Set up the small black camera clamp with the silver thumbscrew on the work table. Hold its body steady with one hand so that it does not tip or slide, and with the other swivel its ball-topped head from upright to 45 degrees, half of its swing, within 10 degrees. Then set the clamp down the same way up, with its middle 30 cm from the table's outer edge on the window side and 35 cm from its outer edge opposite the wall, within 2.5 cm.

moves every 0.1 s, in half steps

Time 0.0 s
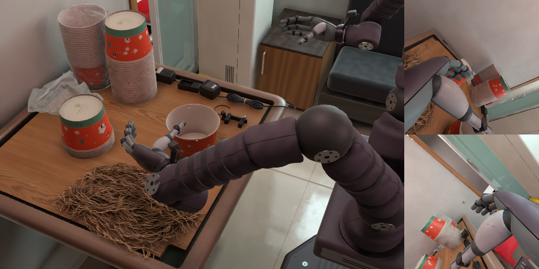C543 R569710599404508472472502596114t515476637i521609641m504609641r487610636l472611618e647633545 L464701472511503599598486489114t515524637i521391641m504391641r487390636l472389618e547638396

R501498498 L503498499
Rm500498500
Ri498500500m500476498r500488501l500497502
Ri496500500m501444479r501451491l498472508
Ri495500500m502435453r502430464l501433494
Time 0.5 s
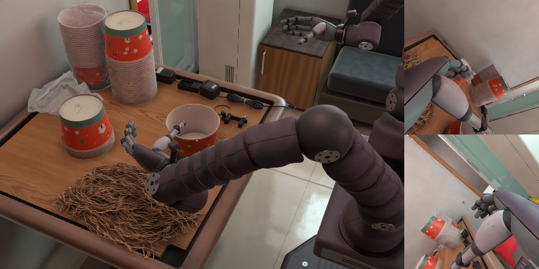C543 R568710599404508472472502596103t515476637i519609641m504577635r488588636l471601623e647633545 L464701472511503599598486489114t515524637i521391641m504391641r487390636l472389618e547638395

Ri496500500m502458448r503444438l505427459
Rm502485466r502475453l506459441 L501498498
Rl504491459
Rm500499495r501500492l502502482
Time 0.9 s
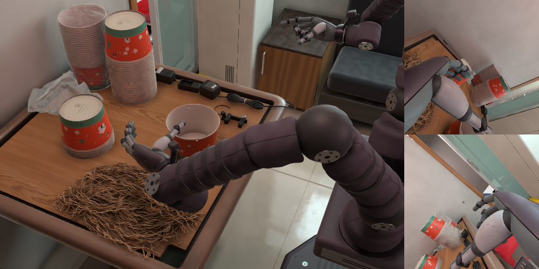C543 R568710599404508472472502596082t515475637i515609641m507535582r491532576l477531569e647633545 L464701472511503599598486489114t515524637i521391641m504391641r487390636l472389618e547638395

Rr500501494
Rl500501497 Lm500502500
Rr500500499 Li498500500m500520499r500512501l500503502
Li496500500m500552482r501549491l498528508
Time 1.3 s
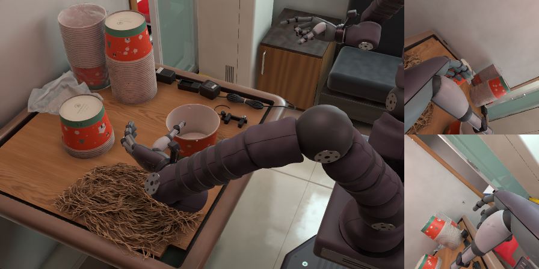C543 R568710599404508472472502596082t515475637i515609641m506535580r491532570l478532563e647633545 L464701472511503599598486489114t515524637i520391641m504398640r487393636l472390619e547638395

Li495500500m502564459r502570464l501567494
Li496500500m503546445r503556438l505573459
Lr502525453l506541441
Lr502504475l504509459
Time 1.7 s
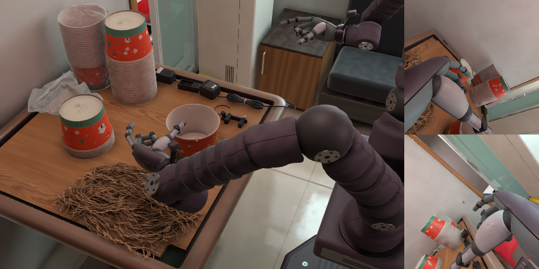C543 R568710599404508472472502596082t515475637i515609641m506535580r491532570l477532563e647633545 L464701472511503599598486489082t515525637i515391641m507464584r490468579l476471581e547638395

Lm500501495r501500492l502498482
Rt500501500i500499500 Lt500499500i500501500m500500498r500500495l501499494
R501502498t500511502i500488500 L503500503t500489502i500512500r500500498
R498506499503496499500t500514502i500488500 L505502508496502500500t500486502i500512500
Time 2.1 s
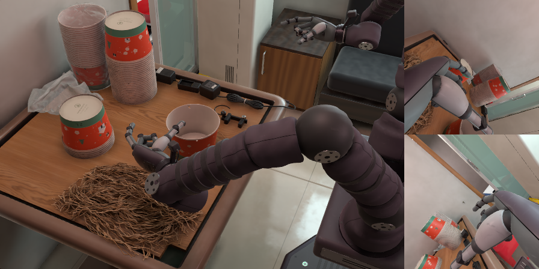C543 R568710599404508472472502596077t515478638i515605641m506535580r491532570l477532563e647633545 L464701472511503599598486489077t515522638i515395641m507465580r491468570l478468563e547638396

R494514498505492498500t500515502i500488500 L510506519490502503500t500485502i500512500
R488522498508488496500i500488500 L516510532483504505500i500512500
R480530491511484493500i500488500 L521514546476506508500i500512500
R472538483515480493500i500488500 L527516561469508508500i500512500
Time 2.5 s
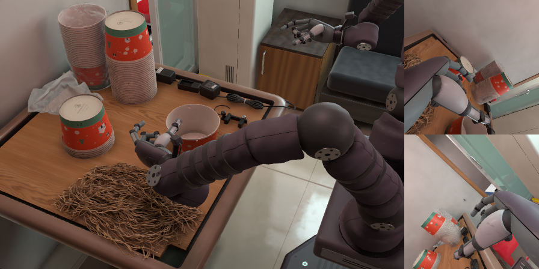C543 R567713599406510468468500595053t515494643i515590641m506535580r491532570l477532563e646635549 L466703475512509599598486489053t515506643i515410641m507465580r491468570l478468563e548637397

R464542476518476492500t500505498i500488500 L532518574464510510500t500496498i500512500
R458546470519472490500t500509499i500488500 L537520584460512511500t500491499i500512500
R454544464521470489500t500510500i500488500 L541520592457512512500t500490500i500512500
R452542457521468489500t500511500i500490500 L543520597455512513500t500489500i500512500
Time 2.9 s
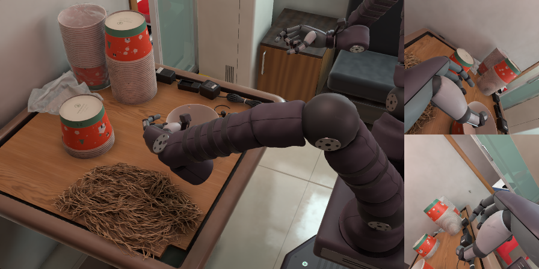C543 R561721594412519456454493589036t515502640i515572641m506535580r491532570l477532563e643639555 L472708488518531594598489485037t515498640i515428641m507465580r491468570l478468563e550635401

R452540452524468487500t500509500i500495500 L542518599453512512500t500491500i500510500
R452538450522468487500t500507500i500497500 L544516599452512514500t500493500
R450534450522468487500t500507500 L544516601452512514500t500493500i500503500
R449534447521468489500t500503500 L544514601452512514500t500492500
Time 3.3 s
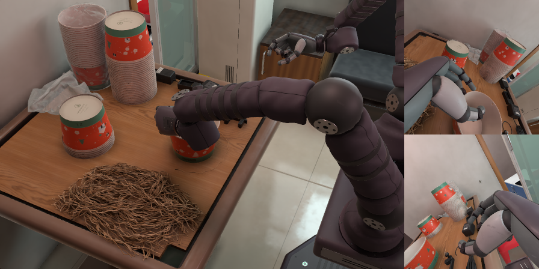C543 R554728586423530445439487578022t515513640i515566641m506535580r491532570l477532563e639642559 L479712503521554581598492481021t515487640i515438641m507465580r491468570l478468563e553632409

R450532445521468489500t500505499i501491497m500500499r500500498l500500498 L544512601454512515500t500491500
R452530444523468489500t500504500i500500499m500501500r500500499l500500499 L542512601455512513500t500497499i500505498l500500499e558484632
R452530444523468489500t500509499i500493498m500500499r500500499l500500499 L542512601457512514500t500496500i500501500
R451528441524468487500t500501500i500505501m500500501r500500501l500500501 L543514603454512515500t500492499i501508498m500500499r500500499l500500499
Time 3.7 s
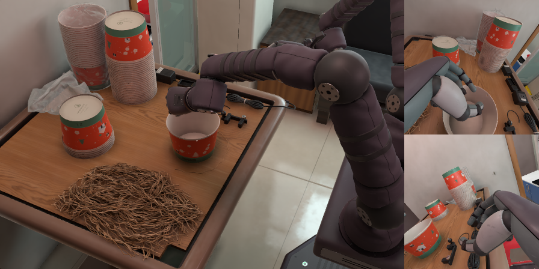C543 R547734578435541436426482564014t515519639i515562639m506535579r491532569l477532562e635643561 L485716518522573564597493475012t515480639i515441640m507465580r491468570l478468562e561629427

R450528439522468487500 L543516603454512515500t501482496i502516494m500500496r500500496l500500497
R452528440522468487500i500505502 L545520602452512514500t500501500i500497500m500500501r500500501l500500501
R453528438522468487500 L546522600454510515500i499490503m500500502r500500502
R453528438523468489500 L546528600454510515500t499509502l500500502
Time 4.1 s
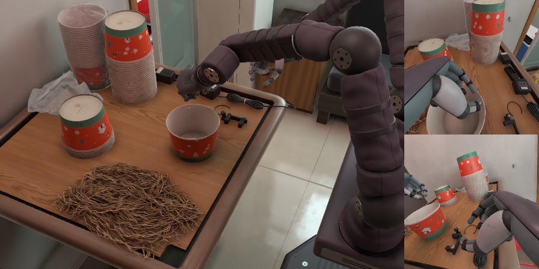C543 R539739568450553432414481548017t515518639i515566641m506535580r491532570l477532563e629644561 L492720533520588543595493470007t515475639i516442640m507465579r491468570l478468563e573633452

R453530438523468489500 L545534598454512515500
R455530438523470489500 L542540594454512515500
R456530439521470489500 L538548587455512513500
R458528440521472489500 L536556577457512512500
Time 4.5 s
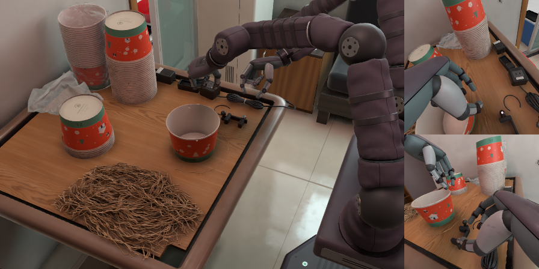C543 R533745559465564431407482531017t515518639i515566641m506535580r491532570l477532563e623646561 L498727547514597518594493466011t515478639i515439641m507465580r491468570l478468563e583644472

R462528446519474490500 L530560564462510511500
R467526450518476492500 L524562550467510509500
R475524457515478493500 L518560537471508509500
R480522463513482494500 L513554524476506506500
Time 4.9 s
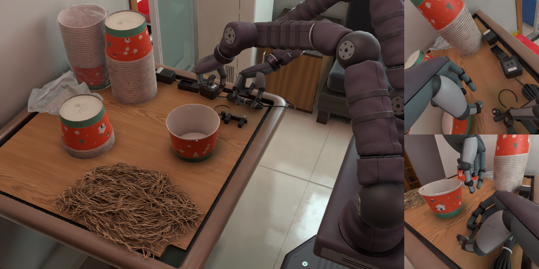C543 R528750552478572434403485516017t515518639i515566641m506535580r491532570l477532563e616647561 L502736555509600498592491463011t515478639i515439641m507465580r491468570l478468563e586656484

R485518471510486495500 L508544514481506506500
R489512479508490496500 L504532506486504503500
R494506487505494498500 L502518501490502503500
hold
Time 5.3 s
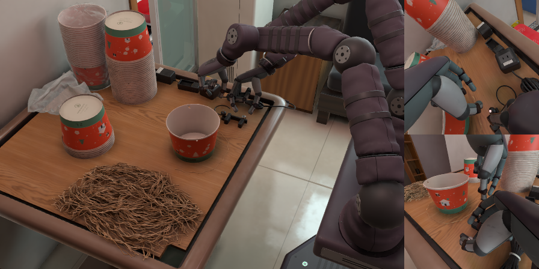C543 R526753548484575436401486509017t515518639i515566641m506535580r491532570l477532563e613647560 L503742557507599489592489461011t515478639i515439641m507465580r491468570l478468563e586662488

L501502498
R501500496
hold
hold
hold
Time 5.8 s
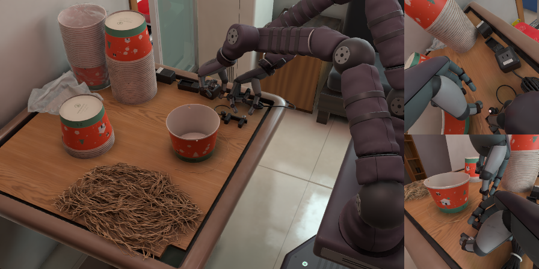C543 R526753548484575436401487509017t515518639i515566641m506535580r491532570l477532563e613647560 L503743557506599488592489462011t515478639i515439641m507465580r491468570l478468563e586663489

hold
L501498496
R501496496 L502496494
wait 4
R503504497 L504500495
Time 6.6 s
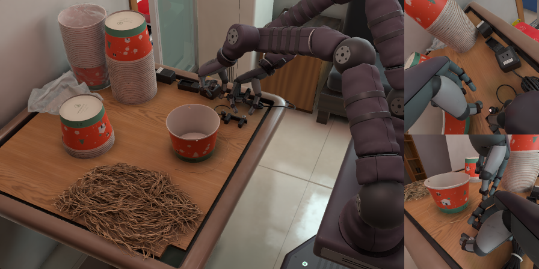C543 R526753548484575436401487509017t515518639i515566641m506535580r491532570l477532563e613647560 L503743556506599488592489462011t515478639i515439641m507465580r491468570l478468563e587663489

R503512497 L507504492
R506524496 L512510490
R505532498 L517514487
R507536498 L520516486
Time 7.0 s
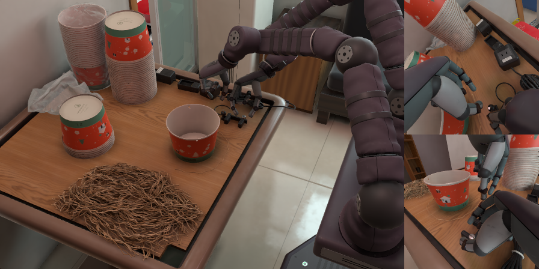C543 R527756547484575436401487509017t515518639i515566641m506535580r491532570l477532563e612649561 L504744555506599488592489461011t515478639i515439641m507465580r491468570l478468563e588662488

R506536500 L523518485
R506534502 L521518484
R505530504 L521518484
R504522506 L518514485500502500500
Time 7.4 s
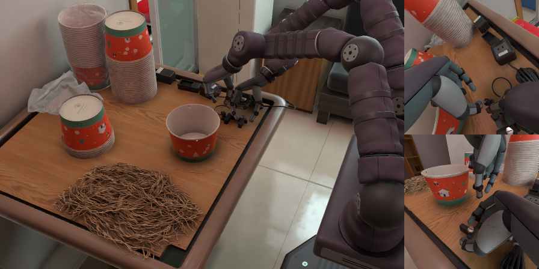C543 R528761548484575436401487509017t515518639i515566641m506535580r491532570l477532563e610652564 L507747553506599488592489462011t515478639i515439641m507465580r491468570l478468563e591661488

R504514506 L515510488
hold
L506502496
hold
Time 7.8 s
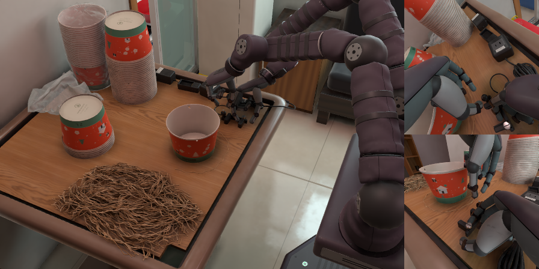C543 R528763549484575436401487509017t515518639i515566641m506535580r491532570l477532563e610654565 L509749552506599488591489461011t515478639i515439641m507465580r491468570l478468563e593661488

Rt500506500i500493499
Rt500502500i500498499
Rt500507499i500493498m500500498r500500499l500500499
Rt500511498i501489497m500500496r500500496l500500497
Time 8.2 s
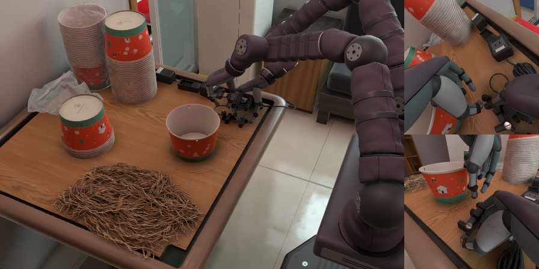C543 R528763549484575436401487509008t516524639i515560639m506535579r491532569l477532562e610654565 L509749552506599488591489461011t515478639i515439641m507465580r491468570l478468563e593661488

Rt500515497i501485495m500500496
Rm500500496r500500496l500501497
Rt501514497i501487496m500500496r500501496l500501497
Rm500500496l500501497
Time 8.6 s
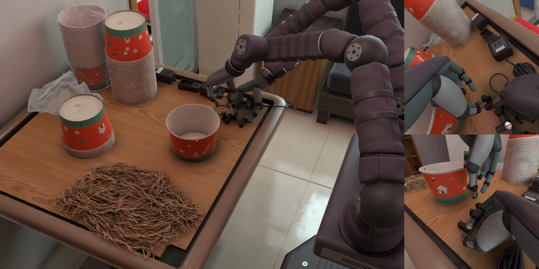C543 R528763549484575436401487509005t515526639i515558640m507535573r491533563l477533558e610654565 L509749552506599488591489461011t515478639i515439641m507465580r491468570l478468563e593661488

Ri502486496m500500496r500501497l500501497
Ri502486495m500500496r500501497l500501497
hold
Rm500501497r500501497l500501497
hold
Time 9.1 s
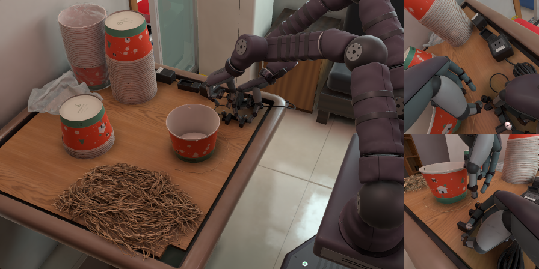C543 R528763549484575436401487509006t515526639i515558640m507535568r491534560l477534554e610654565 L509749552506599488591489461011t515478639i515439641m507465580r491468570l478468563e593661488

L501500498500498500500
Rm500502498r500502499l500501499 L503510497500494500500
L507524494500490500500
L509536493500490500500
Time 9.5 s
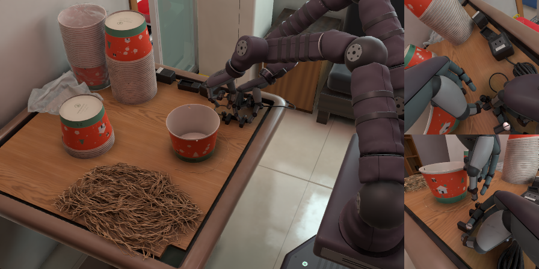C543 R528763549484575436401487509007t515526639i515558640m507538565r491537558l477536552e610654565 L510751552507599488593489464011t515478639i515439641m507465580r491468570l478468563e593662489

L509544493500490500500
L507540494
L504532495
L501520496
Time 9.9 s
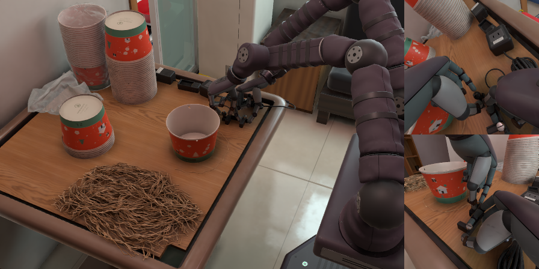C543 R528763549484575436401487509007t515526639i515558640m507538565r491537557l477536552e610654565 L510757551507599488594489467011t515478639i515439641m507465580r491468570l478468563e595665491

hold
L501502498
Lt500494500i500505500
hold
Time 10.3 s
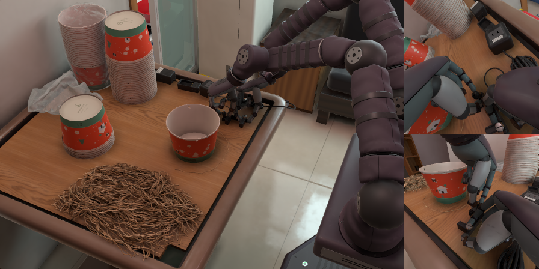C543 R528763549484575436401487509007t515526639i515558640m507538565r491537557l477536552e610654565 L510758551507599488594489467007t515475640i515441641m507465580r491468570l478468563e595666491

Lt500495500i500505500
Lt500496500i500500499
Lt500499500i500503499
Lt501493498i501510497m500500498r500500498l500500498
Lt501488496i502516494m500500496r500500496l500500497
Lt501486495i502517493m500500496l500500497
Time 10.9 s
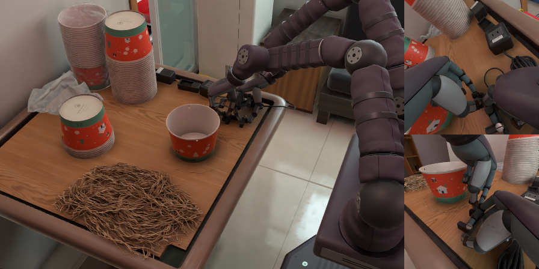C543 R528763549484575436401487509007t515526639i515557640m507538565r491537557l477536552e610654565 L510758551507599488594489467002t515471639i515443641m507465578r491468569l478468562e595666491

Lt501485496m500500496r500500496l500499497
R503500497 L499498497m500500496r500499496l500499497
L498498499m500500496l500499497
R508500496 L494498500m500500496r500499497l500499497
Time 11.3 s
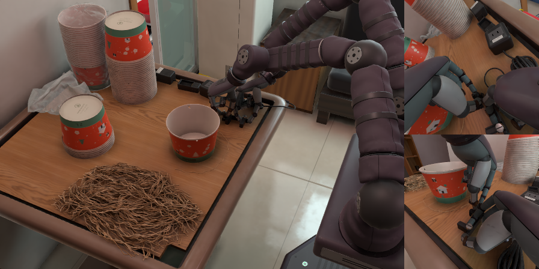C543 R528763549484575436401487509007t515526639i515558640m507538565r491537557l477536552e610654565 L510758551507599488594489467002t515471639i515444640m507465572r491467563l478467557e595666491

R510502495 L491498501i502515494m500500496r500499497l500499497
R512502496 L489498500
R513504494 L487498500i502513495m500499497r500499497l500499497
R513504494 L487500501
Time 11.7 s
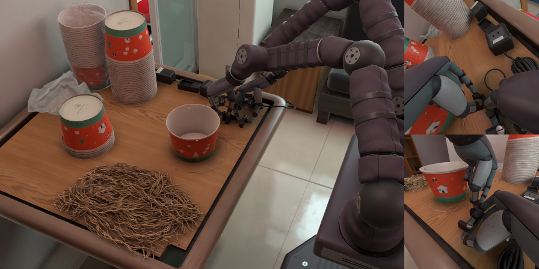C543 R529763549484575436401486509005t516529639i515560640m507538565r491537557l477536552e611654565 L510758552507599488594489467004t515474640i515447640m507465568r491466560l478466554e594666491

R515506493t500510498i502483494 L485500501i501510496m500498498r499498498l499499498
L485500501l499499499
R515506495t500507498 Li501507497
R513506494 Li501505498
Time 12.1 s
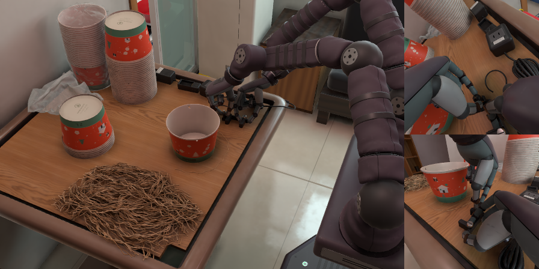C543 R529763549483575436401486509004t515531639i515563641m507538565r491537557l477536552e611653566 L509758552508599488594489467006t515478640i515450638m507463566r490464558l477465552e592667492

Rt500505498 Lt502478494
hold
Ri503479493 L490500498501500503500
hold
Li500503499
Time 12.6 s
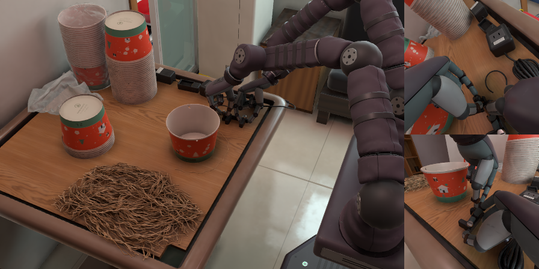C543 R530764549483575436401486509004t516532638i515564641m507538565r491537557l477536552e611653566 L508758552508599488594489467007t514479640i516451638m507463566r490464558l477465551e592667492

Lt503477494
hold
L488502498
Rt500504499 L485502499
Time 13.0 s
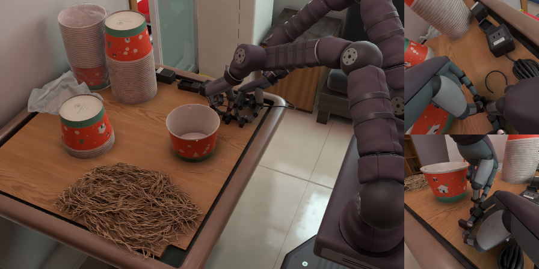C543 R530764549483575436402486510004t516532638i515564641m507538565r491537557l477536552e611653566 L508758553507599488594489467007t515479640i516451638m507463566r490464558l477465551e592667492

R514508492 L480502501
L478502501i501502499
R514510492 L478504501t503476494
R514510492i502478492 L480506501t502477495i501508496
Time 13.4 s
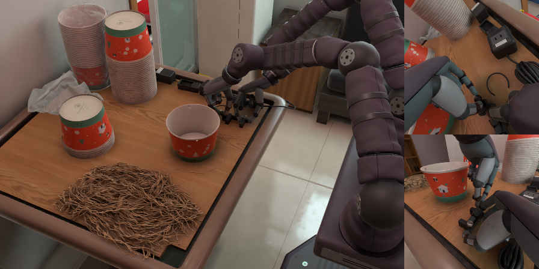C543 R530764549483575436402486510004t516532638i515564641m507538565r491537557l477536552e611654566 L507758553507599488594489467006t515478640i516451638m507463566r490464558l477465551e591668492

Lt502479495
Rt501508497i502479493 Lt501483496i500504498l500500501
Rt500508498 L491506497t502482496m500500501r500500501
Rt500507498 Lt502481496
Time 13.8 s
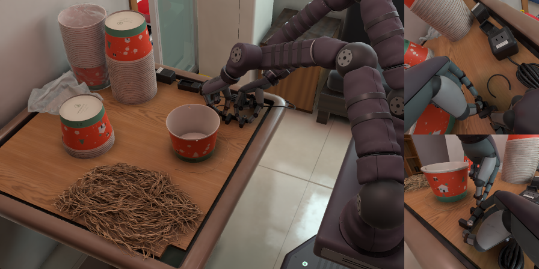C543 R530764549483575436402485509003t516533638i515565641m507538565r491537557l477536552e611654566 L506758554508599488594489467006t514479640i516453637m507463566r490464558l477465552e590668492

hold
Lm500500501
Ll500501501
L491506497
R511510493 L488506498
L485508499
L485508499
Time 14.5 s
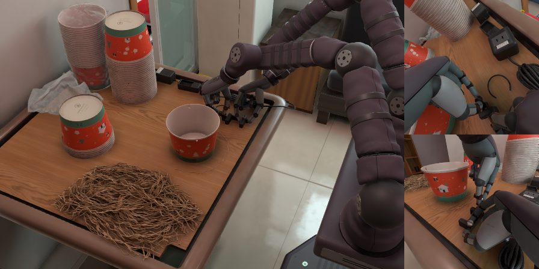C543 R530764549483575436402485510003t516534638i515565641m507538565r491537557l477536552e611654566 L505758554508599488594489467006t514479640i516453637m507463567r490464559l477465553e589668492

Lt501486498i500498501m500500502r501501501
Li500498501m500501503r501502503l501501502
Lm500501504r500502504l501501503
L493508495m500501504r500501503
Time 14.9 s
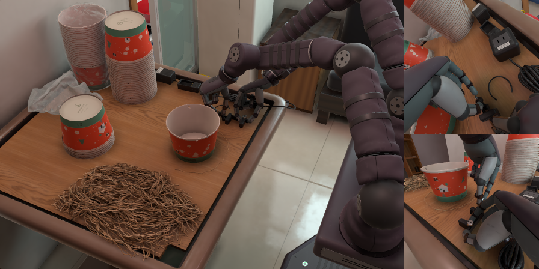C543 R530764549483575436402485509003t516533638i515565641m507538565r491537557l477536552e611654566 L504758554508599488594489467008t514480640i516450638m507464570r491466562l478466555e588669492

Ll500500502
Lr500500501
hold
R509510493
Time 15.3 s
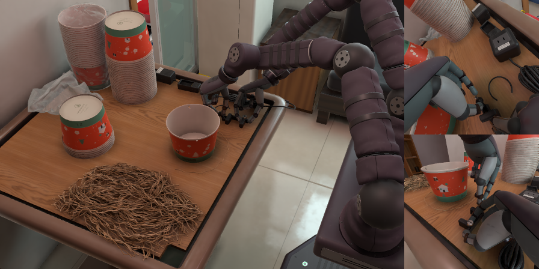C543 R530764549483575436402485509003t516533638i515565641m507538565r491537557l477536552e611654566 L504758554507599488594489467008t514481641i516450639m507465572r491466563l478466557e588669492

hold
hold
Ll500501500
hold
hold
R511510493
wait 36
Rt500506498
hold
hold
hold
hold
hold
hold
hold
hold
hold
hold
hold
hold
hold
R504504495 L500504494t502485498m499500501
R500500496 L507500492t502488498i500497500m499500502r500501502l500500501
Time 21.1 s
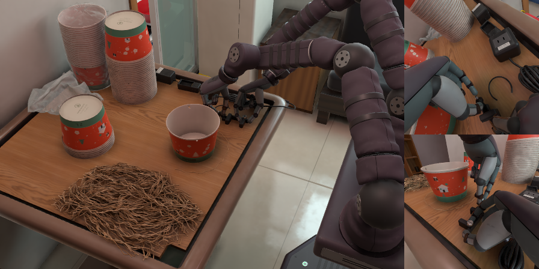C543 R530764549483575436402485509003t516533638i515565641m507538565r491537557l477536552e611654566 L504758554507599488594489467008t514480641i516450639m507465573r491466564l478467557e588669492

R494496498 L512496492t501495499i499490502m500501504r500501504l500501503
R492492497 L515494493t500502499i499486502m500500506r500501506l500501505
R492494497t500510497i501482494 L512486496i499489501m500501504
Rt501513496i501486495 L508474495t500504500m500500503e511492498
